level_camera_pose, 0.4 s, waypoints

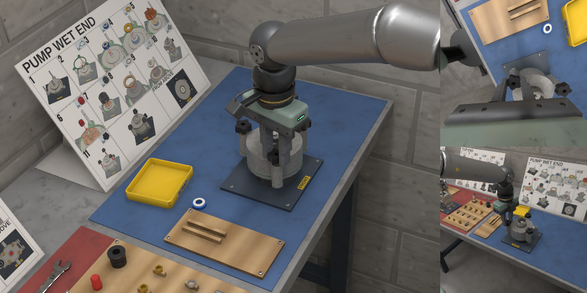R 44 736 888, 0 100 0, -72 0 70, 28. Camera 1714, -5 62 78, 100 8 0
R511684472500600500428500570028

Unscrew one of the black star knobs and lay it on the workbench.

R511684473500600500400500491000
